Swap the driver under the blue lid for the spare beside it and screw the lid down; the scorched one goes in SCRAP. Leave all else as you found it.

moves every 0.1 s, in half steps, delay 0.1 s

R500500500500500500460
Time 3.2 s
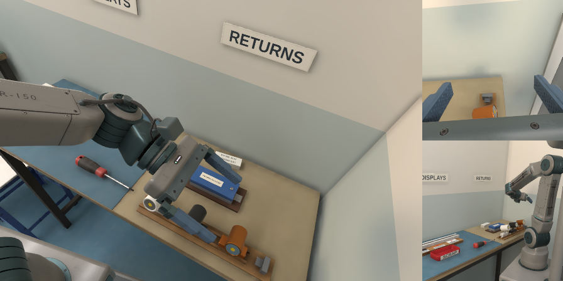C547 R512591295583541462458498409110e405527265

R495504515499514497460
R484512537498536495460
R468524562495548496480
R447532572497550496500
R427536574500542500500
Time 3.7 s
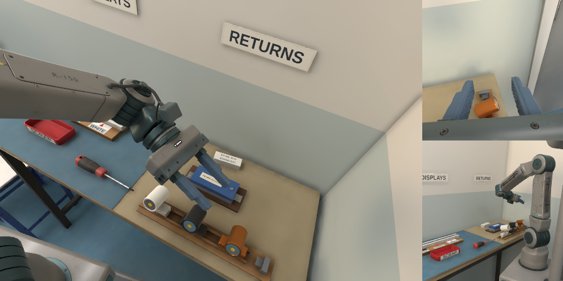C547 R508594303572538442438498422050e416527275

R417540571503530504500
R412540567506518505500
R411540561508510506500
R408542558509502509500
R407542555511496510500
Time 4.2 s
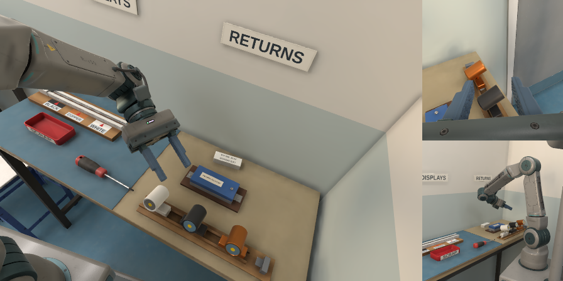C547 R487604320558542431424499435050e427530291

R404542551513492511500
R402542551513488511500
R403542549514486513500
R401540548514484513500
R402540546514482513500
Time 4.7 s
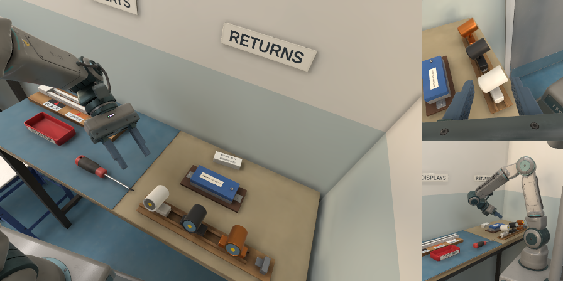C547 R462614333560555441430499428050e423530296

R400542545513478515500
R400542545513478515500
R400540545513480515500
R402540546510480516500
R403540544510480516500
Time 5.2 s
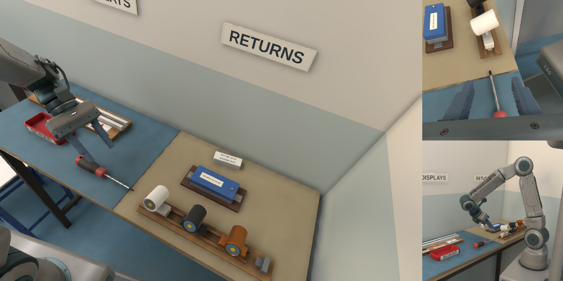C547 R434626346561568461446500416050e419532302

R409538541508480515500e494512535
R421532535507484512500e496512531
R447520523505488509500e499508521
R475508510
R495502502
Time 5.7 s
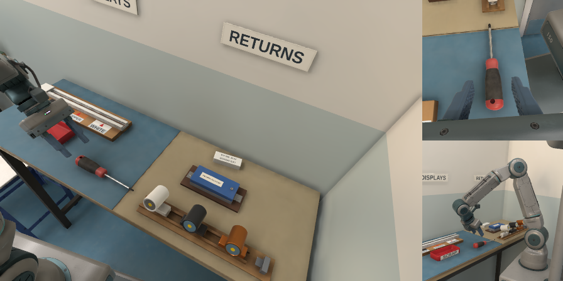C547 R417632353559575472457500410050e417534308

hold
hold
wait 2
R503498499
hold
hold
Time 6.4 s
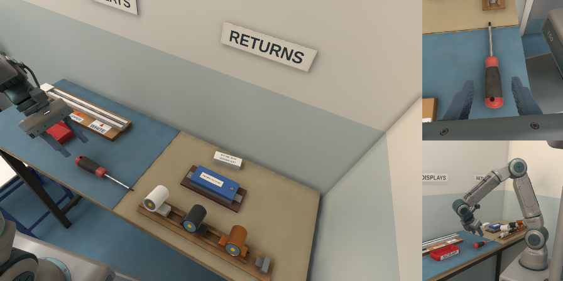C547 R418632353559576472457500410050e417534308

hold
R510532498502502501500
R518562495
R521574493
R516564494500502500500
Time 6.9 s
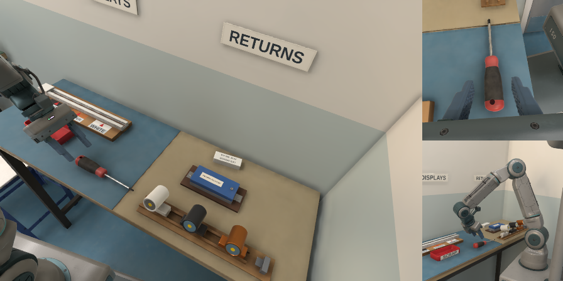C547 R420640352559576472456500410050e419537313

R509554495
R504544500
R500524500
hold
hold
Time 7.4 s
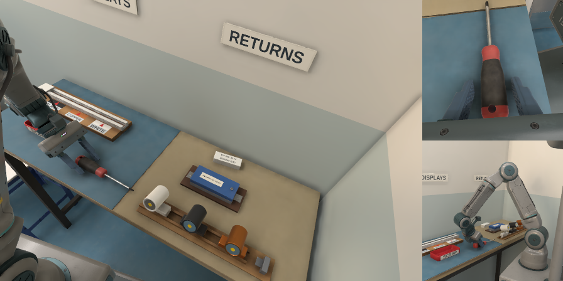C547 R422651351558576471455500410050e420540320

R500500500500500500460
R502500501500500500460
R502500501500500500467
hold
hold
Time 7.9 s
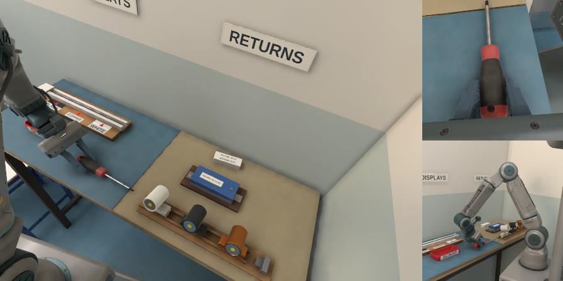C547 R422651351558576471455500410033e420540320

hold
R510468503504510506500
R523438507508524515500
R541416515516542523500
R555418524522556528500
R563416530528562529500
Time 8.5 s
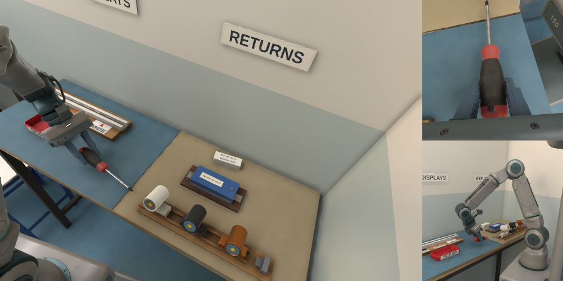C547 R427639354542584467438500422033e423534305

R565416531533564527500
R564416533537564525500
R568418535540564519500
R577422533544560515500
R586430533548556512500
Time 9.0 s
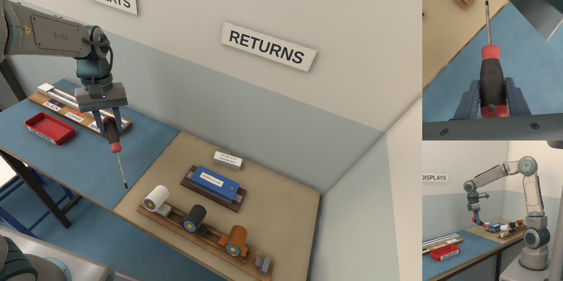C547 R444618362506598483405500469033e424529290

R597440529554548508500
R605452526557542505500
R613466519562532501500
R617480514563522497500
R619494506563512495500
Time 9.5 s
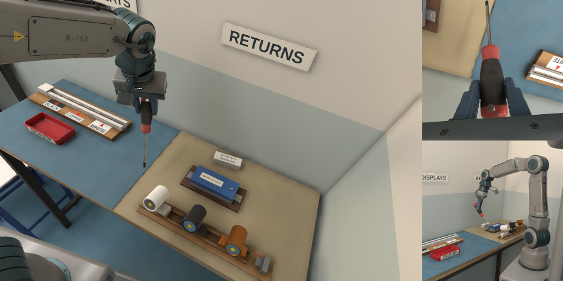C547 R470605369501595532400499506033e421527280

R614506499561504494500
R602516496552498494500
R583518493541494493500
R546512496524496496500
R516504499510498498500
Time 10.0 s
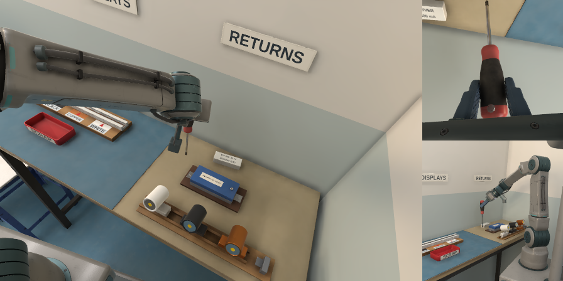C547 R494607369505573568400500507033e427528280

hold
hold
hold
hold
R497502501
hold
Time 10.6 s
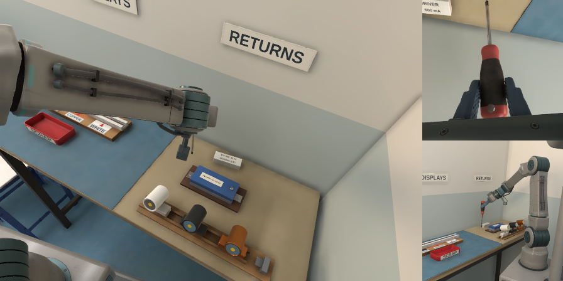C547 R496608369505570571400500507033e428528280

R497500501
R498498499
hold
hold
R500516500500500500508
